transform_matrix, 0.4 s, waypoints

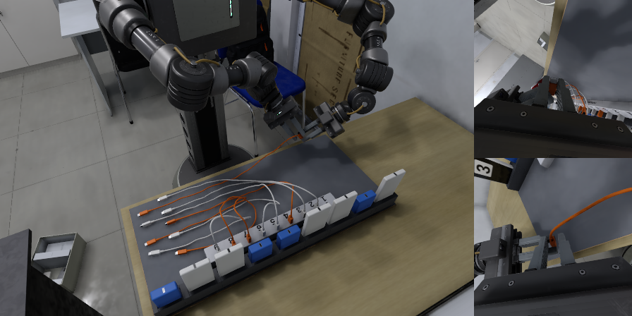R 474 133 865, 54 39 -74, -28 -75 -60, 20. L 476 157 849, -29 -75 -60, 93 -5 -38, 15. Base. Camera 1014 -352 1529, -61 29 -74, 47 88 -5
right matrix: 0.789 -0.284 0.545 0.474 -0.537 -0.751 0.385 0.133 0.299 -0.596 -0.745 0.865; gripper: 0.020
left matrix: -0.249 0.925 -0.286 0.476 0.660 -0.054 -0.749 0.157 -0.709 -0.376 -0.597 0.849; gripper: 0.015
base: 0.000 0.000 0.000

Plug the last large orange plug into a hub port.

right matrix: 0.789 -0.284 0.545 0.474 -0.537 -0.751 0.385 0.133 0.300 -0.596 -0.745 0.865
left matrix: -0.249 0.925 -0.286 0.474 0.660 -0.054 -0.749 0.156 -0.709 -0.376 -0.597 0.849; gripper: 0.000
